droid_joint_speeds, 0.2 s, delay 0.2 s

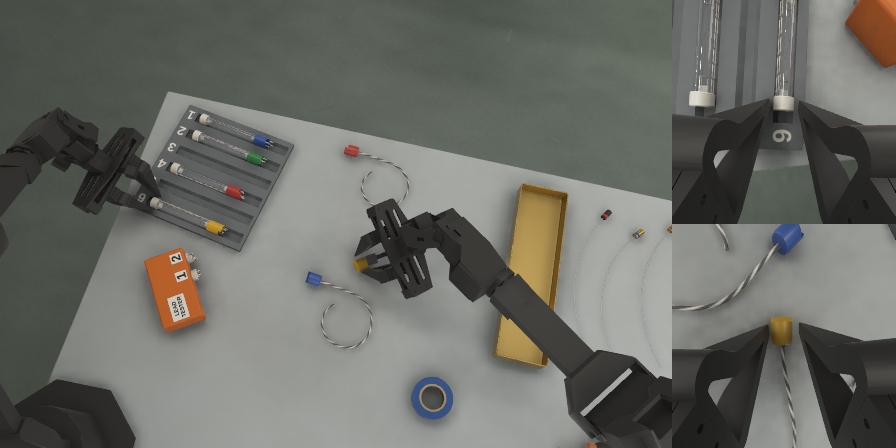R joints 49 60 37 24 62 91, 438 77 837, -4 51 -86, 77 56 30, 27. L joints -11 28 95 29 72 53, 476 458 841, -10 -49 -86, -98 21 -1, 26. Camera 130 64 1785, 36 7 -93, 19 -98 0

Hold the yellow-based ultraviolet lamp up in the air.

[0.00, 0.00, -0.01, 0.00, 0.01, 0.01, 0.87, 0.00, 0.00, 0.00, 0.00, 0.00, 0.02, 0.87]
